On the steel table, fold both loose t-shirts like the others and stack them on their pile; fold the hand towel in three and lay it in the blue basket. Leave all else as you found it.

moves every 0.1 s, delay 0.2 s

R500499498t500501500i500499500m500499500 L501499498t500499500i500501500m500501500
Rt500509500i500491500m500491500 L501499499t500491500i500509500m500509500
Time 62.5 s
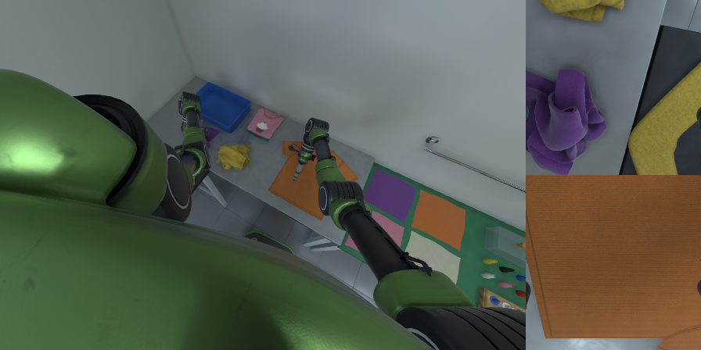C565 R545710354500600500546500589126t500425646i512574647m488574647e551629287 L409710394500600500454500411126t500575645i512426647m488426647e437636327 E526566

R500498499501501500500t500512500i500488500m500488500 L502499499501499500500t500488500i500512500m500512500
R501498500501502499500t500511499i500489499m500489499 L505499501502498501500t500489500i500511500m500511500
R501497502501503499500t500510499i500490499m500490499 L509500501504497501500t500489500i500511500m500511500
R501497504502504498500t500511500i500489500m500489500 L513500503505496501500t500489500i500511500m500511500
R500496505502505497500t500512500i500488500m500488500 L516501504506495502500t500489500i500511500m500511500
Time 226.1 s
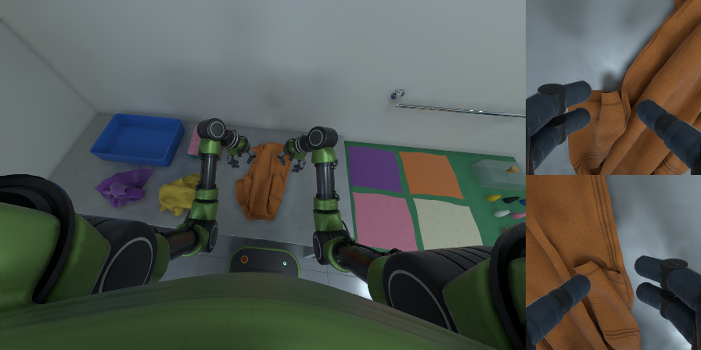C561 R527673357495600500591505458034t500473646i512525647m488525647e549652272 L475673361505600499599495515034t500527646i512475647m488475646e444652283 E505562

R507502545501493500500 L509502539501507500500
R507503545501493500500 L510503538501507500500
R506503544501493500500 L511503538501507500500
R506503543502493500500 L511504537501507500500
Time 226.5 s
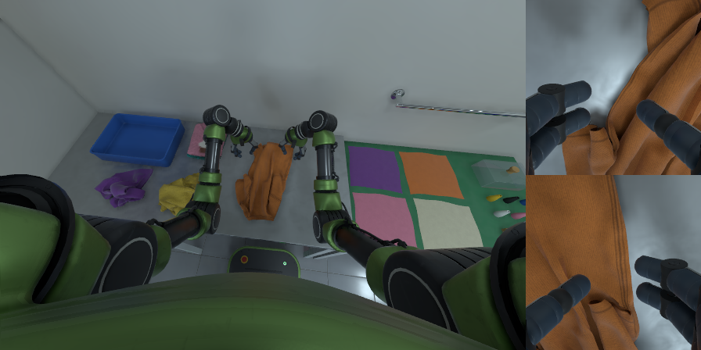C561 R529673370495600500593505465034t500473646i512525647m488525647e550647282 L477673373505600499600495507034t500527646i512475647m488475646e446648292 E505562

R505504540502494500500 L510503533501507500500
R504504534501494500500 L509503528501506499500
R503503525 L507502521501504499500
R502501517501497500500 L505502514501503500500
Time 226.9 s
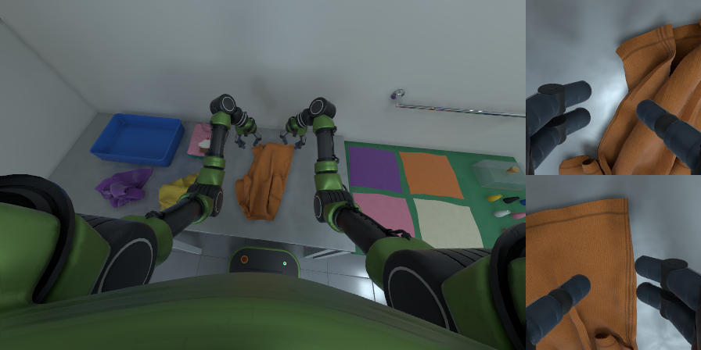C561 R532675385495600500596505473034t500473646i512525647m488525647e551639296 L481675386505600498600495499034t500527646i512475647m488475646e448641304 E505562

R501500510 L503500507
hold
hold
hold
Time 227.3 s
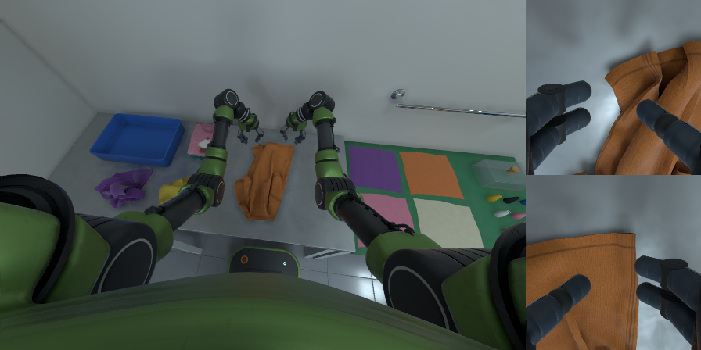C561 R533676393495600501597505477034t500473646i512525647m488525647e551633303 L483676392505600499600495494034t500527646i512475647m488475646e450637309 E505562

R500500498i500499500m500499500 L502501500500499500500t500496500i500504500m500504500
R500502498t500504499i500496499m500496499 L504502500500497500500t500495500i500505500
R500505498500500499500t500502500i500498500m500498500 L507504500500494501500t500499500i500501500m500500501
R500509498t500505499i500496499m500496499 L510506500500491502500t500495498i500503499m500503499
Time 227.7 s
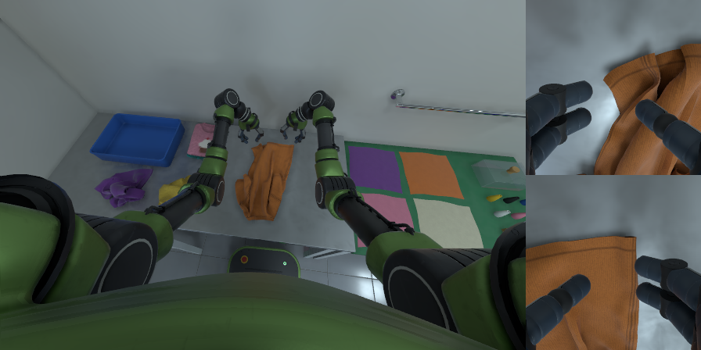C561 R533676393495600501597505477032t500474645i512524647m488524647e551633303 L484676392505600499600495495029t500524646i512478647m488478646e450637309 E505562

R499512497500500498500t500500501i500501500m500501500 L514509501500487503500t500498500i500502500m500502500
R499515496i500501500m500501500 L517511501500483503500t500495499i500504499m500504499
R499516496500501498500 L518513501500481504500t500492497i500506498m500506498
R499517497500501498500 L517514501500479504500t500501500i500500501m500500501
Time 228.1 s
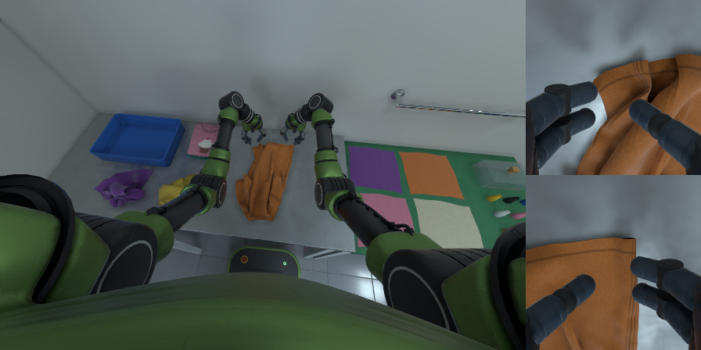C561 R532680393496600501597504477029t500476646i512522646m488522646e551634302 L488679393502600499600498509023t500520645i512480646m488480646e452638308 E505562

R499516497500501498500 L514514501500479504500i500498501m500498501
R499516497500501498500 L511514501500480504500t500505502
R500515498 L508514500500483503500m500499500
R500514499500500498500 L504514500500487502500
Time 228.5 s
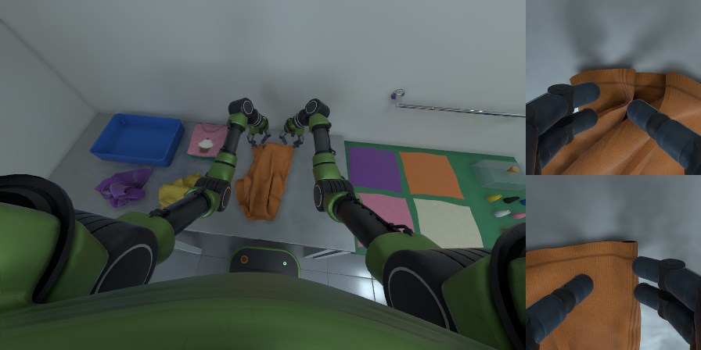C561 R532686392499600500597501476030t500476646i512523646m488523646e550635301 L493684394497600498594503533023t500520645i512481646m488480647e455639306 E505562

R500513499500500499500 L502514499500492502500
R499512499 L500513499500496501500
R500510499 L500511499
R500508498 L500509499
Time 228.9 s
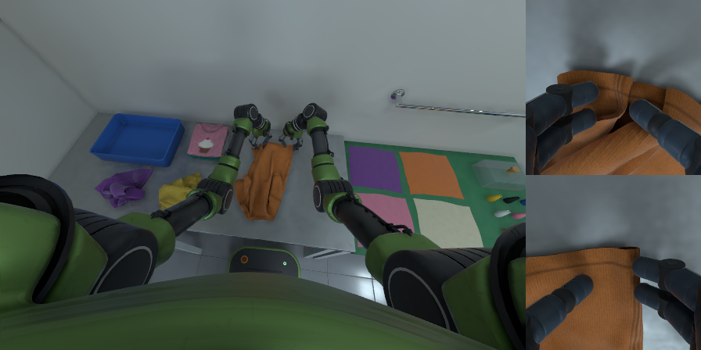C561 R532691392500600500597500475030t500476646i512523646m488523646e550635301 L494689394495600497590506544024t500521645i512480646m488480646e456640305 E505562

R500505499 L500506499
R500503499 L500503499
Rt500500499
hold
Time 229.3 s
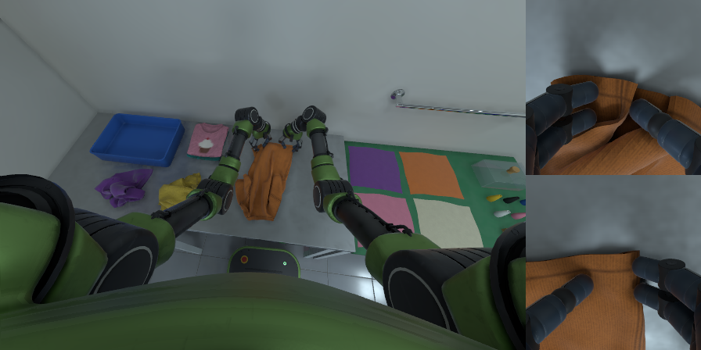C561 R532693392500600500597500475030t500476646i512523646m488523646e550635301 L494692394495600497589506545024t500521645i512480646m488480646e456640305 E505562

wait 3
R500501498
Rt500503500i500496500m500495500 Lt500496500i500505500m500505500
R499501499 L499500498
R498501499t500503501i500496500 L498500498t500496500i500505500m500505500
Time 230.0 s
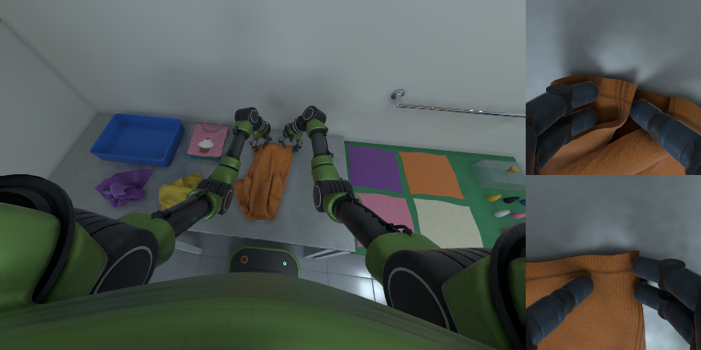C561 R532693392500600500597500475029t500476645i512522646m488523646e550635301 L494692394495600497589505545024t500521645i512480646m488480646e456640305 E505562

R496501499t500503501i500496500m500495500 Lt500496500i500505500m500505500
R496501499t500503500i500496500 L498500498t500496500i500505500m500505500
R496501499t500504500i500496500m500495500 L498500498t500495500i500505500m500505500
R496501499t500504500i500496500m500495500 L497500498t500495500i500505500m500505500
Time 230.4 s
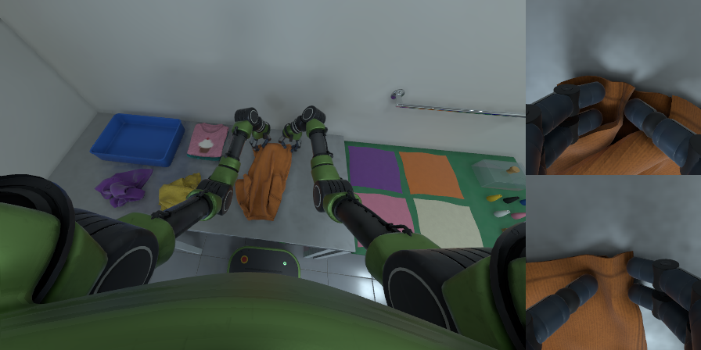C561 R531693393500600500597500475019t500481645i512517646m488517646e549635301 L494692394495600497589505545012t500516645i512487647m488486647e456640304 E505562

R496501499t500503501i500496501m500495500 L497500498t500495500i500505500m500505500
R496501499t500503501i500496501m500495500 L497500498t500495500i500505500m500505500
R497501499t500503501i500496500m500495500 L498500498t500495500i500505500m500506500
Rt500504501i500495500m500495500 Lt500495500i500506500m500506500
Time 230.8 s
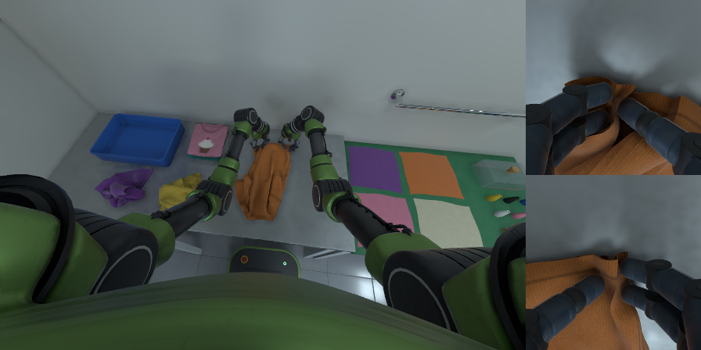C561 R530693393500600500597500475009t500486645i512513647m488512647e549635302 L493693393495600497589505545002t500511646i512492647m488491647e455641304 E505562

Rt500504500i500495500m500495500 Lt500494499i500507499m500507499
R499502499t500505500i500495500m500494500 Lt500494498i500506498m500505498
R500502499t500501499i500494499m500493499 Lt500487494i500510495m500510495
Ri500493499m500492498 Lt500482491i500515493m500514493
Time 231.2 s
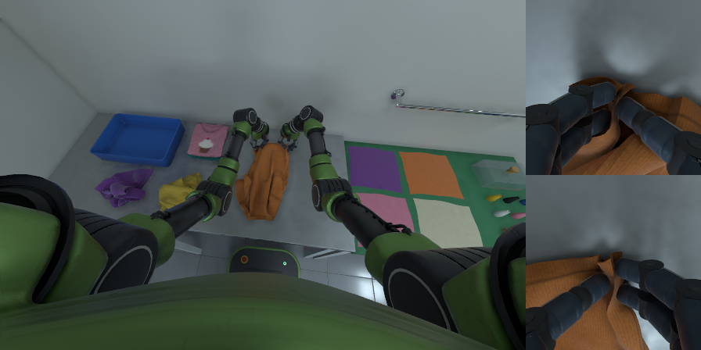C561 R529693393500600500597500475002t500489646i512509647m488508648e549634302 L493692393495600498589505545000t500510647i512494648m488494648e455641304 E505562

Rt500500499i500493499m500497498 Lt500481491i500516493m500515493
Ri500498499m500496498 Lt500482491i500515493
Rt500508497i500495497m500492497 L499500499
Rt500513495i500491495m500488495
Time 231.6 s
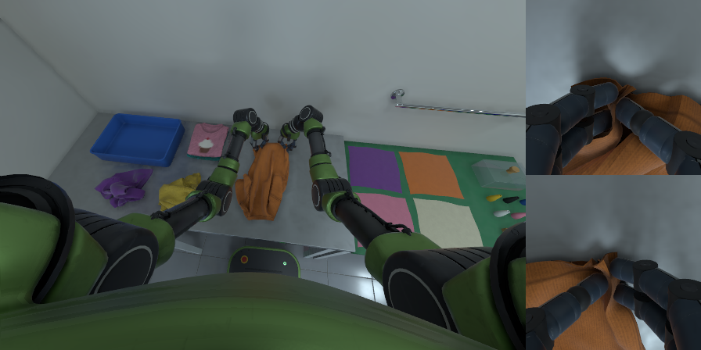C561 R529693393500600500597500475001t500487646i512505647m488506648e548634302 L493693393495600497589505545000t500508646i512495648m488495647e455641304 E505562

Rt500517493i500488494m500485493
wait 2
R501500498 L500498499
R501497498 L500495499501502499500
R502493497500500500500 L499490499501504499500
R503487496501499501500 L499485499501506498500
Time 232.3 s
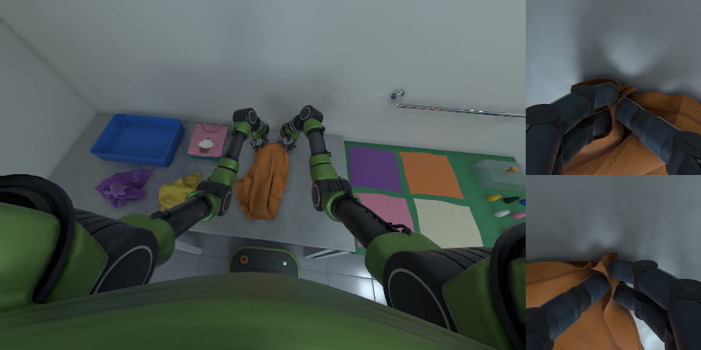C561 R529693393500600500597500475000t500488645i512505647m488505647e548634302 L492692393495600498590505544000t500508646i512495648m488496647e455641303 E505562

R504481494502499501500 L498479500502508497500
R506477494502499502500 L497475500502510497500
R507475494502499502500m500487494 L496473500503512496500
R509475495502499502500t500514493 L496473501503514496500
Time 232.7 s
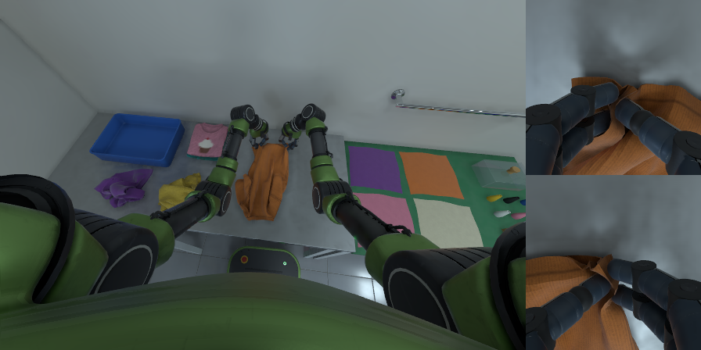C561 R530688391499600502597502476000t500490645i512504646m488504647e549636299 L492686393498600500593502536000t500508646i512495648m488496647e454641303 E505562

R510478495502498502500 L495476502503514495500
R511482495502498503500 L494480502502514495500
R512488496502499503500 L493487502502514495500
R512492497502499503500 L493492503502514496500
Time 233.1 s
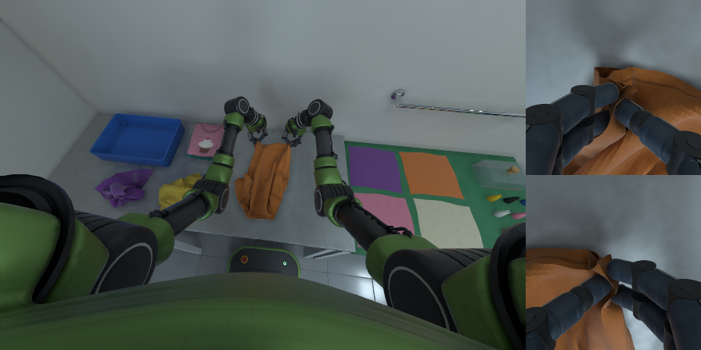C561 R534680390496600505597505478000t500490645i512504646m488504647e551638298 L490678394504600503598496520000t500508646i512495648m488496647e452640305 E505562

R515496499502499503500 L491497504502512496500
R518499500501498503500 L490500506501510497500
R520501500500498503500 L488503507500509497500
R522502501500498503500 L487504508500508497500
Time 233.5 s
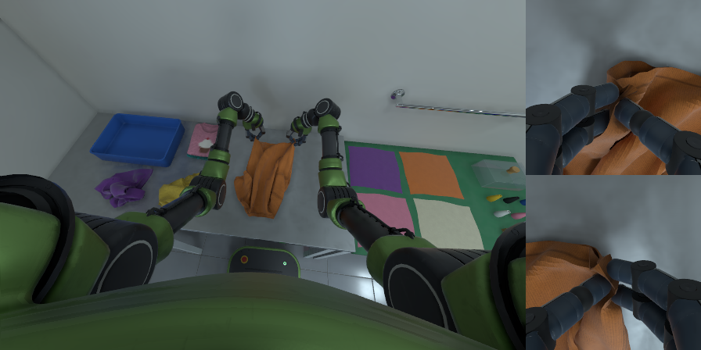C561 R538679390492599507597509480000t500490645i512504646m488504647e554638297 L488676396509599504599491506000t500508646i512495648m488496647e450638308 E505562

R520502502501498503500 L488505509500508497500
R518503502501498503500 L489506508500508497500
R512504502 L492507507501507498500
R508505502500499501500 L495508506501506498500
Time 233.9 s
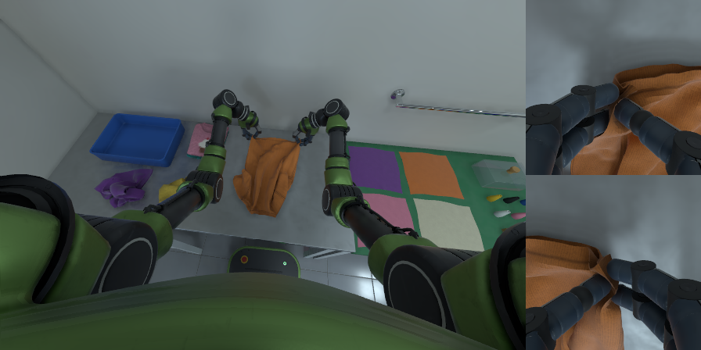C561 R545680390488599507598513482000t500490645i512504646m488504647e558637298 L484678399513599503599487496000t500508646i512495648m488496647e448635312 E505562

R504508502 L497510505500504499500
R503510502500498500500 L498512505500503500500
R502513503 L499514504500503500500
R502514503499498500500 L499516503
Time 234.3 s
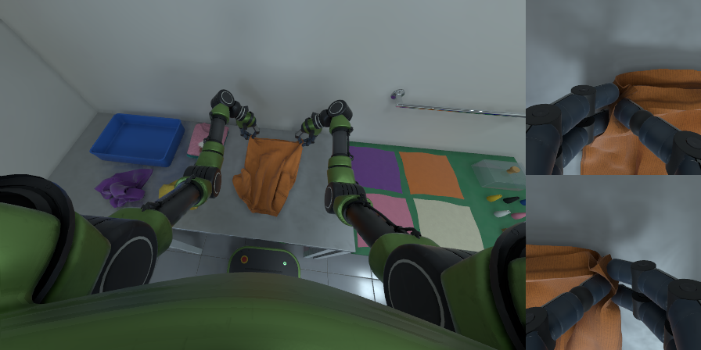C561 R548683391487599507598514484000t500490645i512504646m488504647e559636299 L483682401515599502598486490000t500508646i512495648m488496647e447633315 E505562

R501515503 L499516503500502500500
R501515502500499500500 L499516502500502501500
R501514502500499500500 L499515501500502501500
R501512502 L500512501500502500500
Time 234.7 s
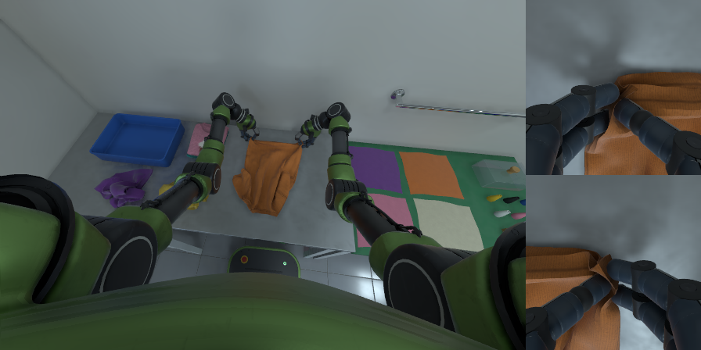C561 R548688392487599506598514485000t500490645i512504646m488504647e559634301 L482688403514599502598486487000t500508646i512495648m488496647e447630317 E505562

R500508501 L500508500
R500505500 L500505500
hold
hold
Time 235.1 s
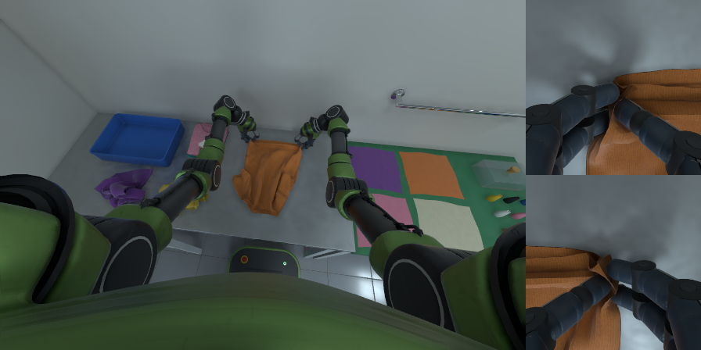C561 R548691393487599505598514486000t500490645i512504646m488504647e560633302 L482691403514599501598486485000t500508646i512495648m488496647e448629319 E505562

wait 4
L500499498
hold
hold
hold
Rm500488494 Lt500484492i500513493m500513494
Rt500507496i500497498m500496497 Lt500492495i500505496m500505496
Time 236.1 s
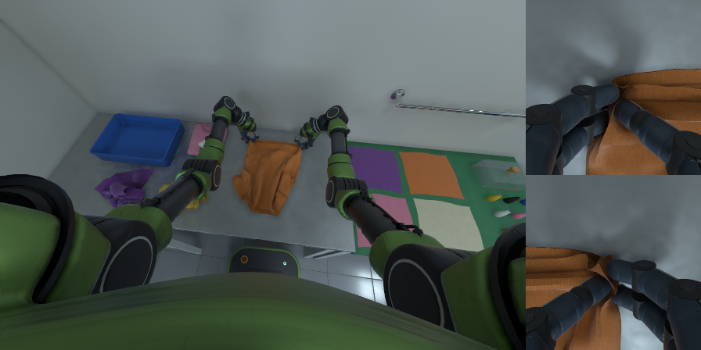C561 R548692393487599505598514486000t500490645i512504646m488504647e560633302 L482692403514599501598486485000t500508646i512496647m488496647e448629319 E505562

Rt500494499i500511500m500510499 Lt500507499i500491499m500491499
Rt500485501i500520501m500520500 Lt500517500i500481500m500481500
Rt500483501i500521501m500520500 Lt500519501i500480500m500480500
Rt500489501i500513501 Li500486500
Rm500506500 Lt500505500i500494500m500494500
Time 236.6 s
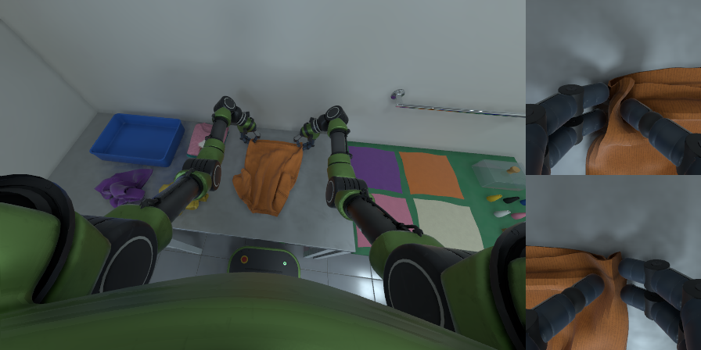C561 R548692393487599505598514486025t500478645i512520647m488520646e560633302 L482692403514599501598486485023t500521645i512481647m488481647e448629319 E505562

hold
R500499498
L499499498
hold
R502499499 L498499499
R503499499 L497499499
R504499498 L496499500
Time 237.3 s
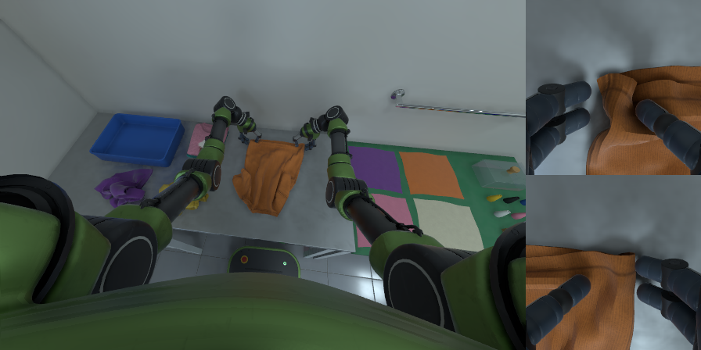C561 R548692393487599505598514486034t500474645i512525647m488525646e560633302 L482692403514599501598486485034t500526645i512475647m488475647e447629319 E505562

R504499498 L495499499
R505499498 L494499499
R506499498 L494499499
R507499498 L493499500
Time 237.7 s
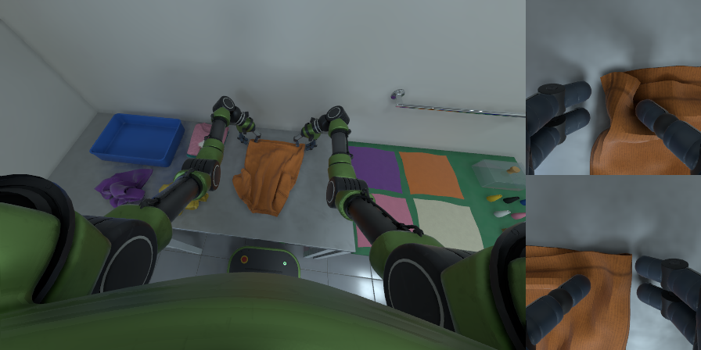C561 R550692393487599505598514486034t500474645i512525647m488525646e560633302 L481692403514599501598486486034t500526645i512475647m488475647e447629319 E505562

R508499498 L492499500
R511499498 L490499500
R514499498 L488499500
R516499497 L486499500
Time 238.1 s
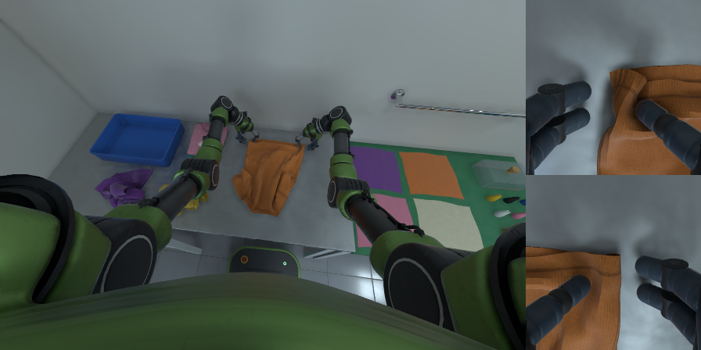C561 R552692393487599506598514486034t500474645i512525647m488525646e561633302 L478692404514599501598486485034t500526645i512475647m488475647e446629319 E505562

R516500497 L485499501
R515500497 L485500501
R513499497 L486499501
R509497497 L487498499
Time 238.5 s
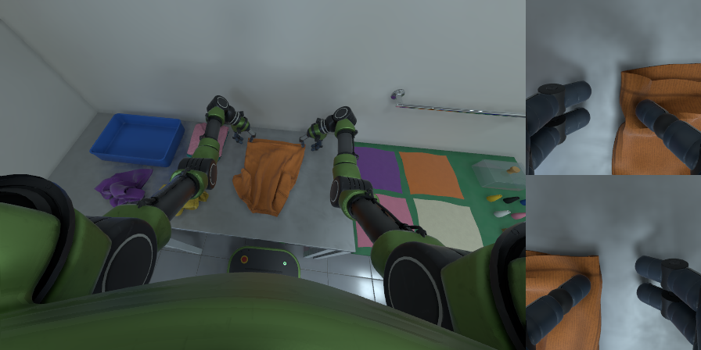C561 R558692392487599506598514486034t500474645i512525647m488525646e564633302 L474692404515599501598486485034t500526645i512475647m488475647e444628320 E505562

R505495496 L489495498
R501488493 L490488495
R499481490 L491480492
R498475488 L493475489
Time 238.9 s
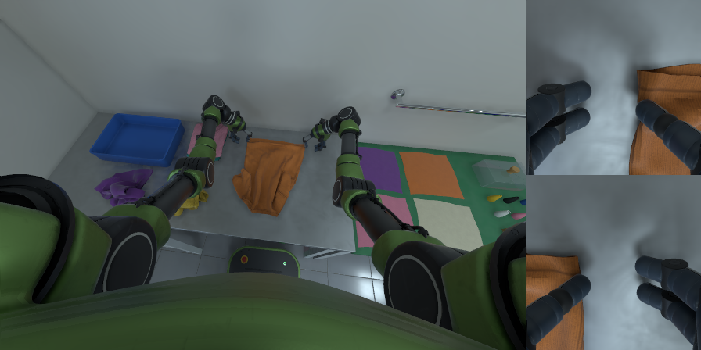C561 R561691391487599506598514486034t500474645i512525647m488525646e565633301 L470691404514599501598486485034t500526645i512475647m488475647e442628320 E505562

R498474487 L494474486
R497477485500501500500 L496477484500499501500
R494482483500502499500 L498482482500498501500
R490485481500504498500 L500485478501496502500
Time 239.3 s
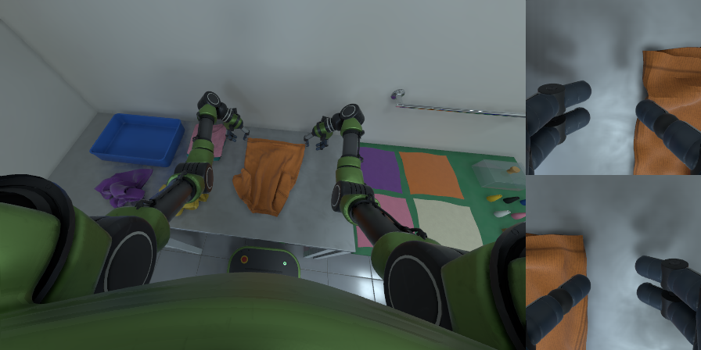C561 R560683387487599506598514486034t500474645i512525647m488525646e564637297 L467683401514599502598486486034t500526645i512475647m488475647e441633315 E505562

R485487479500505498500 L500487475501495502500
R480488477501505498500 L500488471501495502500
R475489475501505498500 L500489468501495502500
R470490473501505498500 L501490464501495502500
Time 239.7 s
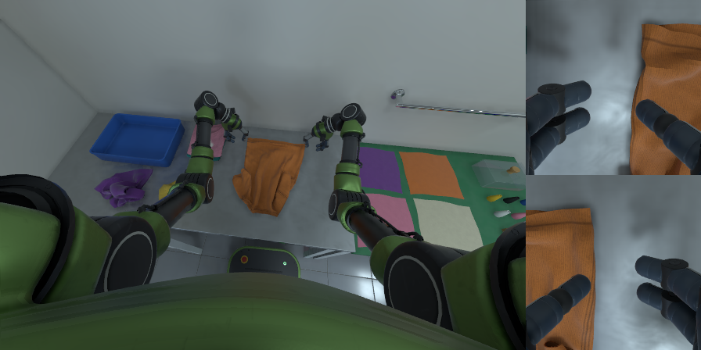C561 R557679382489599506598512482034t500474645i512525647m488525646e562641292 L467679395512599503599488489034t500526645i512475647m488475647e441638309 E505562

R466491471500505498500 L501491461501495502500
R462492469500505498500 L502492457501495502500
R460493468500505498500 L503493455501495502500
R459495468501505498500 L504495455501495502500
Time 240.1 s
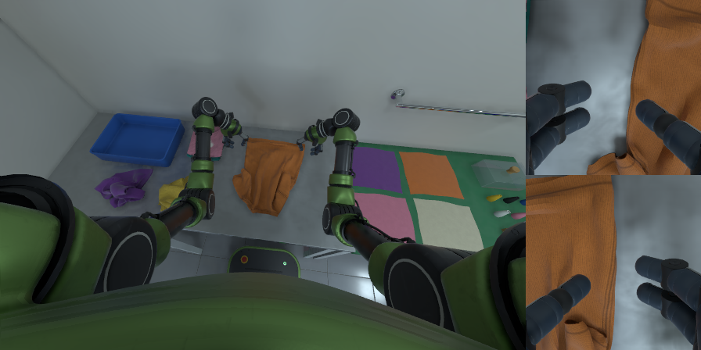C561 R546675373492599508597509476034t500474645i512525647m488525646e555648281 L467675382509599506599491496034t500526645i512475647m488475647e442647295 E505562

R461496470501504498500 L504496458
R469498476 L504498467500497501500
R479499483500502500500 L503499477
R489500491500501500500 L502500487
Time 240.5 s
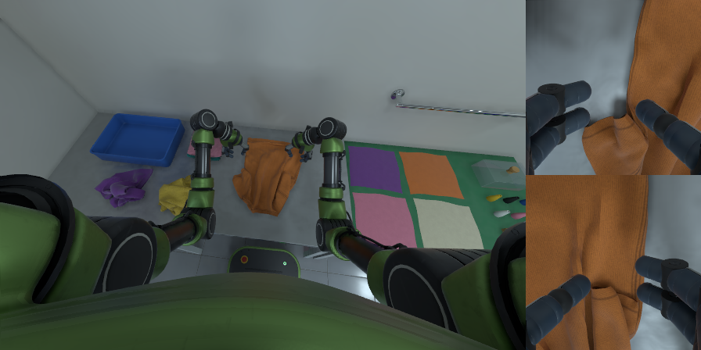C561 R532673363496599509595507470034t500474645i512525647m488525646e550652272 L467673368507599508600493501034t500526645i512475647m488475647e442652282 E505562

hold
hold
hold
R500500497t500498500i500502500m500502500 L501500497
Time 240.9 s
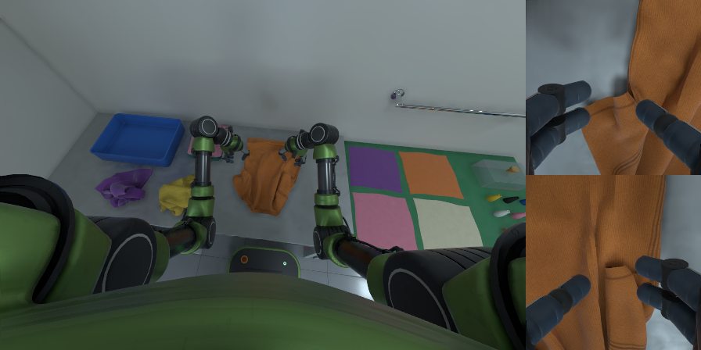C561 R528674360496599509595507469034t500474645i512525647m488525646e549653270 L468673364507599508600493502034t500526645i512475647m488475647e442653280 E505562

R499502496499500500500 L502502496500499501500
R498506493499499499500 L504506493499498501500
R497509491498498499500 L506509490498498502500
R496513488497497498500 L507512487497497502500
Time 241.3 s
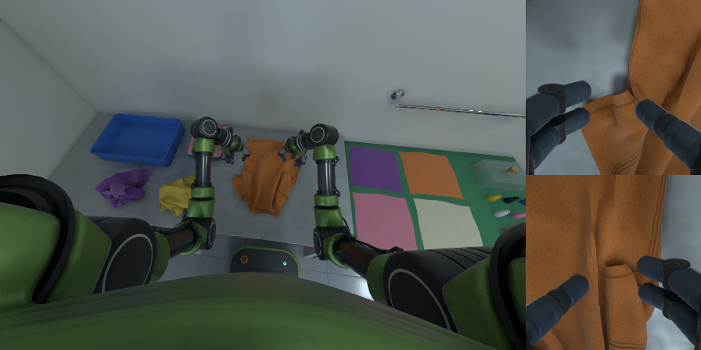C561 R528674359496600509595506469038t500472645i512527647m488527646e549653269 L469674362506600507600494503034t500526645i512475647m488475647e442654278 E505562

R495516487496497498500 L508515485497497502500
R495518487496496498500 L508517485497496502500
R496519488496496498500 L508517488497496503500
R498519491496496498500 L506518491497496503500
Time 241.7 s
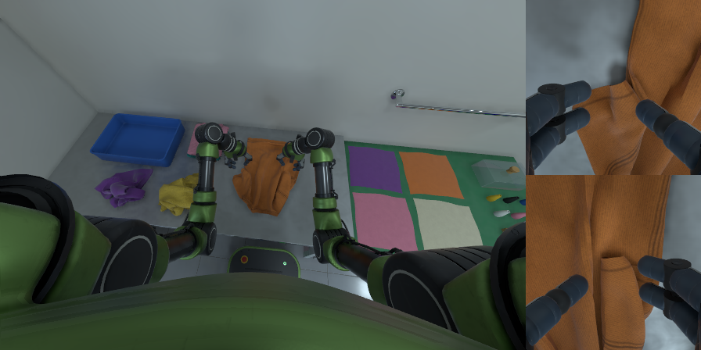C561 R526680355498600505596503473038t500472645i512527647m488527646e549653267 L471679358503600504600496507034t500526645i512475647m488475647e443655274 E505562

R499519494497497498500 L504518494497496502500
R499518497498498499500 L502518496
R499517498 L501517498499499501500
R500515499 L500516498
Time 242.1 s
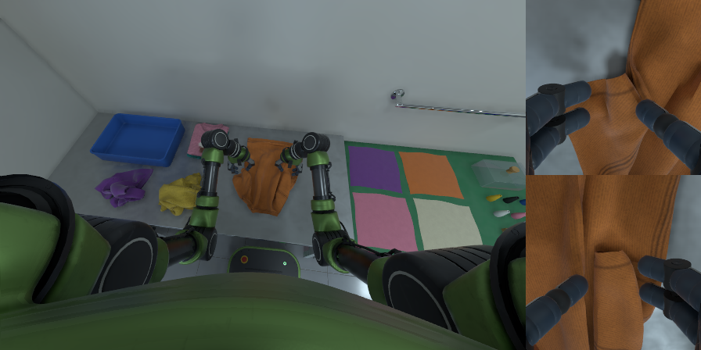C561 R526686353500600500597500477038t500472645i512527647m488527646e548654266 L472686356500600500599500511034t500526645i512475647m488475647e443655271 E505562

R500513499 L500513499
R500509499 L500509499
R500506499 L500506499
hold
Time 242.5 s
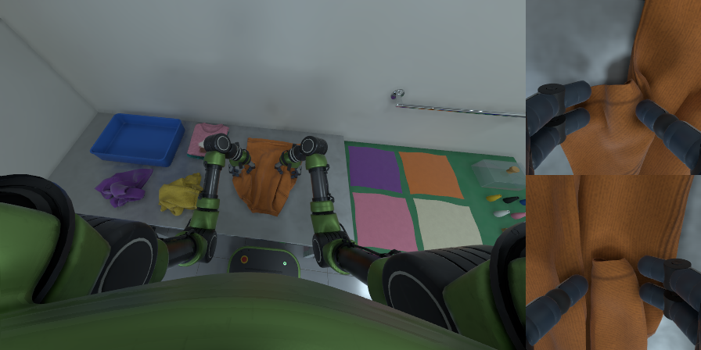C561 R525691353500600500597500477038t500472645i512527647m488527646e548654265 L473691355500600500599500512034t500526645i512475647m488475647e443655270 E505562

hold
hold
Rt500504500i500495500m500496500 Lt500496500i500504500m500504500
Rt500505500i500494500 Lt500495500i500505500m500505500
Rt500505500i500494500m500496500 Lt500495500i500505500m500505500
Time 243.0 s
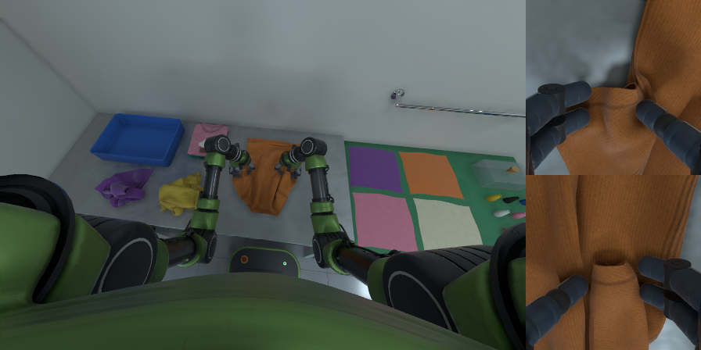C561 R525692353500600500597500477037t500472645i512526647m488527646e548654264 L472691355500600500599500511033t500525645i512475647m488475647e443655270 E505562

Rt500505500i500494500m500496500 Lt500495500i500505500m500505500
Rt500505500i500494500m500496500 Lt500495500i500505500m500505500
Rt500505500i500494500m500496500 Lt500495500i500505500m500505500
Rt500505500i500494500m500496500 Lt500495500i500505500m500505500
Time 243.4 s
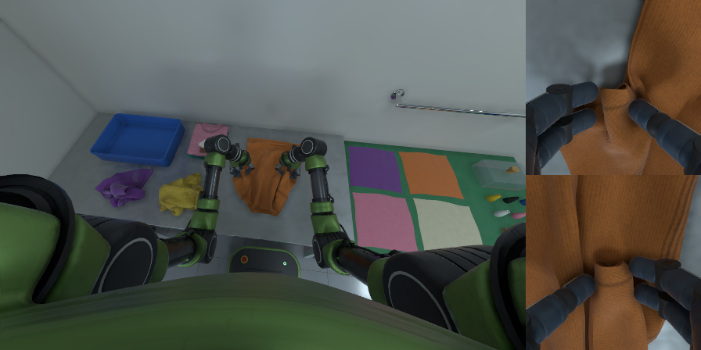C561 R525692353500600500597500477024t500479645i512518647m488522646e548654264 L472691355500600500599500511020t500519645i512482647m488482647e443655270 E505562

Rt500505500i500494500m500496500 Lt500495500i500505500m500505500
Rt500505500i500494500m500496500 Lt500495500i500505500m500505500
Rt500505500i500494499m500495500 Lt500495500i500506500m500505500
Rt500505500i500494499m500495500 Lt500495500i500506500m500505500
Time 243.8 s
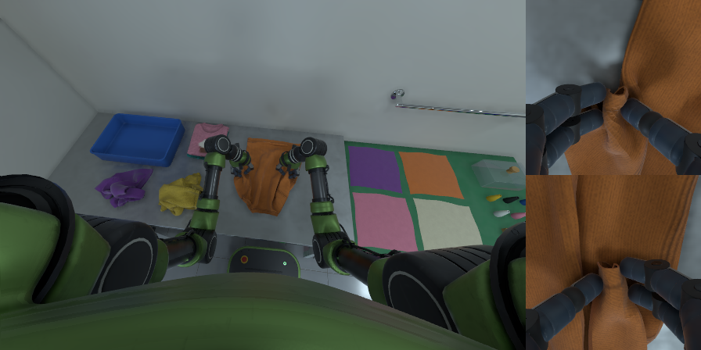C561 R525692353500600500597500477014t500484645i512512647m488518646e548654264 L472691355500600500599500511010t500514646i512487647m488487647e443655270 E505562

Rt500505500i500494500m500495500 Lt500495500i500506500m500505500
Rt500505500i500495500m500495500 Lt500495500i500506500m500506500
Rt500505500i500495500m500495500 Lt500494500i500506500m500506500
Rt500506499i500493499m500495500 Lt500493499i500507499m500507499
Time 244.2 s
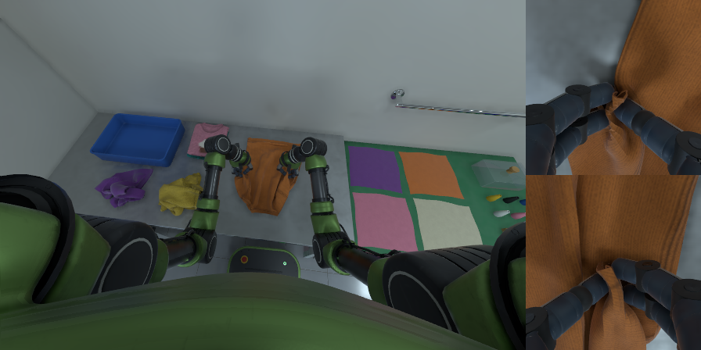C561 R525692353500600500597500477002t500490646i512507647m488512647e548654264 L472691355500600500599500511000t500509646i512493648m488492647e443655270 E505562

Rt500502499m500494500 Lt500496498i500505498m500504498
Ri500496498m500494499 Lt500489495i500510496m500509496
Rm500493499 Lt500483492i500514493m500513494
Rm500493499 Lt500480490i500517492m500516493
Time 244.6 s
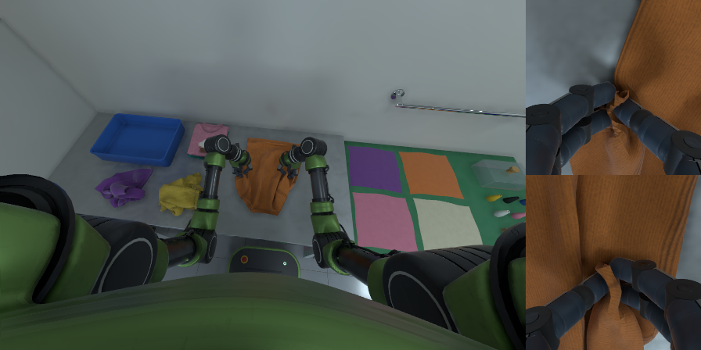C561 R525692353500600500597500477001t500489647i512505648m488508648e548654264 L472691355500600500599500511000t500508647i512494648m488493648e443655270 E505562

Rm500493499
Rt500509496i500493497m500494497
Rt500515494i500488495m500491495
Rt500519491i500485493m500487493
hold
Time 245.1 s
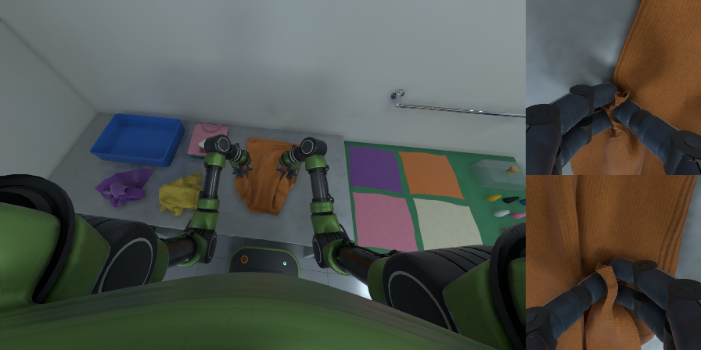C561 R525692353500600500597500477000t500489647i512506648m488506648e548654264 L472691355500600500599500511000t500508647i512494648m488494648e443655270 E505562

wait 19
R500498499 L500498500
R501497499500501500500 L499497499500499500500
R502493498500502500500 L499494499
R504490497500503500500 L498491498500498500500
R505486495500504500500 L497488498500497500500
